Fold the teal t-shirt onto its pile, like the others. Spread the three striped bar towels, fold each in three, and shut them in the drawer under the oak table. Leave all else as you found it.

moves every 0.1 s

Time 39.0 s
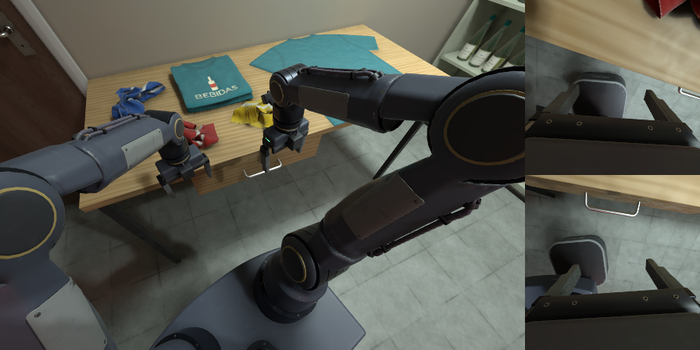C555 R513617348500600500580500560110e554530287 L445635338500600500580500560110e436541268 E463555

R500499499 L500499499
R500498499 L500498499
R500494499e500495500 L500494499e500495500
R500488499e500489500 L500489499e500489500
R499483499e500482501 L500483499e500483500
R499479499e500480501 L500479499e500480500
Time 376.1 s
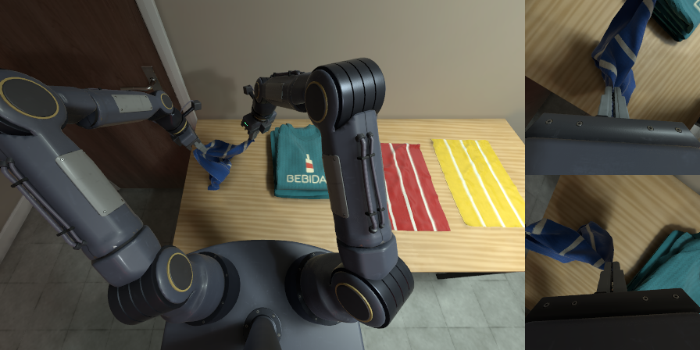C560 R489653380475596509577514562001e529552316 L445656368535594505551486415003e411552306 E500560

R500479485494517504500 L496483491500505499500
R500479484494518504500 L496483489500505499500
R501479484494518503500 L496483488501504499500
R500479484493518503500 L496482487501504499500
R500479484493518504500 L496481487500504499500
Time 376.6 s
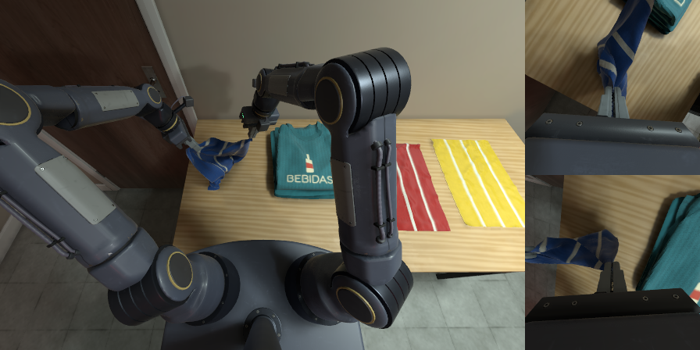C560 R489643373472596507591525533001e530545308 L442647363537593503544486411003e409547299 E500560

R500480483493518504500 L498482487500505499500
R500479483494517504500 L498482487501505499500
R500479483493517503500e499488482 L498481486501505499500
R500480482493517503500 L498481485500504499500
R499480482493518503500 L499481485500504499500
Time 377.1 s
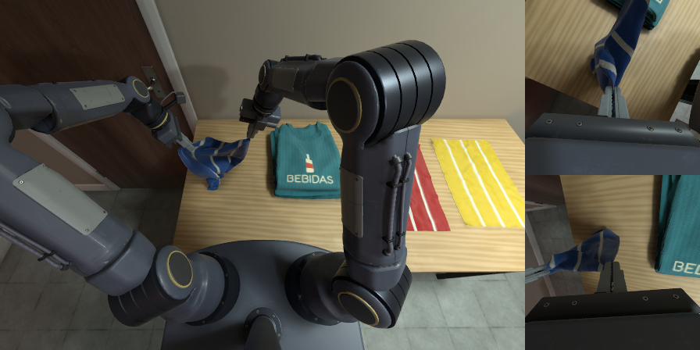C560 R488632364468595505595532500001e531538299 L441638356538592501537486408003e409542291 E500560

R500480482493518504500 L499482486500504499500
R500480483493518503500 L499482487501504500500
R500479483492518502500 L499482486501504500500
R500479482492517502500 L499482486501504500500
R500480481492517502500 L499482486501503500500
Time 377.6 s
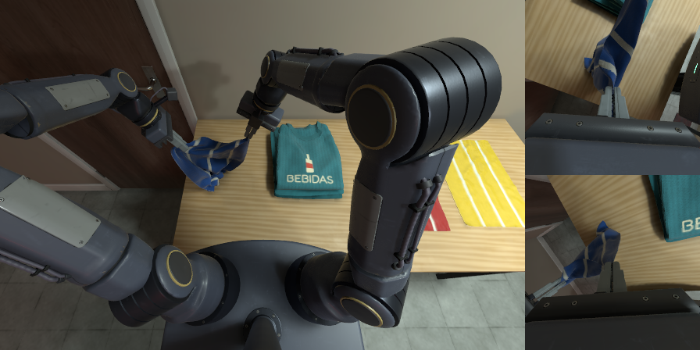C560 R488622356465593503588534467001e534532290 L440629350539592500530487406003e410538282 E500560

R500481481492517502500 L500482486501503500500
R500480481492518502500 L500482485502503500500
R500481481492517502500 L500483485502504500500
R500480481492517502500 L500482485501503500500
R500480481491517502500 L501481485501503500500
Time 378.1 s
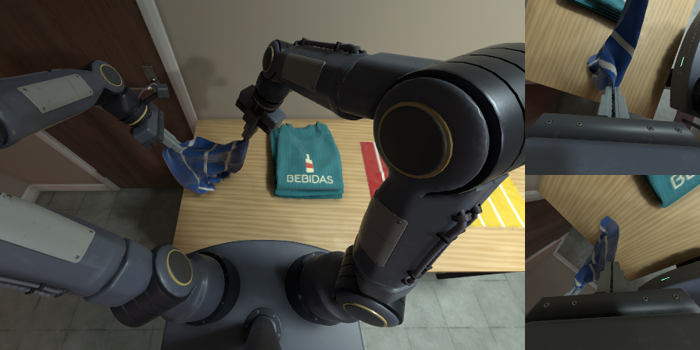C560 R487612347462593501571530437001e537528280 L440620343539592500526489404003e413533272 E500560

R500480482492517502500 L501482485501503500500
R500480482492518502500 L500482485501504500500
R500481482492517502500 L500482485501504500500
R500480482492517502500 L500481485501503500500
R500479482492518501500e506496482 L500481485501503500500
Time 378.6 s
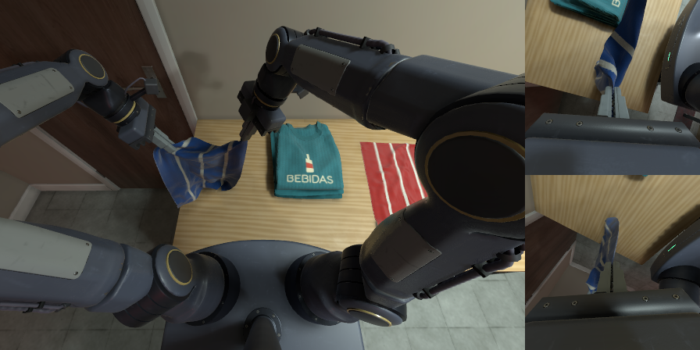C560 R487602338459591500547521415001e542525271 L439611336539592500520491402003e417530263 E500560

R499479482491518501500e505497482 L500481485501503500500
R499480482491518501500 L500480485501503500500
R500480484492517501500 L500481486501502500500
R500480484492517501500 L500481486501502500500
R500480483492517501500 L500481486501502500500
